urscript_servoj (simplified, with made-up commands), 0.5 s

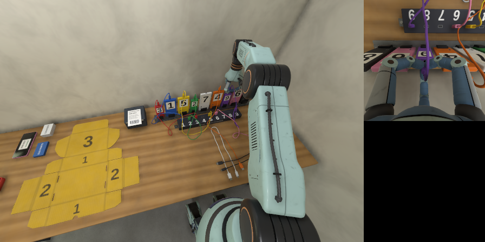R joints 21 57 43 1 79 -81, 592 -245 922, -12 1 -99, 50 87 -5, 6, tips 0 -10 130, 9 4 130, -11 6 131. Torso joints 270. Base. Camera 44 192 1509, 56 -14 -82, -24 -97 0
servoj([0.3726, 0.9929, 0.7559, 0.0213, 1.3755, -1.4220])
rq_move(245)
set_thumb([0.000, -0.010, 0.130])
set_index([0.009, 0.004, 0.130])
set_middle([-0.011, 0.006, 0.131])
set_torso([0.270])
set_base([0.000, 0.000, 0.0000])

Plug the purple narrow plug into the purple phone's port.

servoj([0.3671, 1.0622, 0.6698, 0.0071, 1.4306, -1.4133])
rq_move(255)
set_thumb([0.000, -0.005, 0.127])
set_index([0.001, 0.001, 0.124])
set_middle([-0.001, 0.002, 0.124])
set_base([0.000, 0.000, -0.0001])
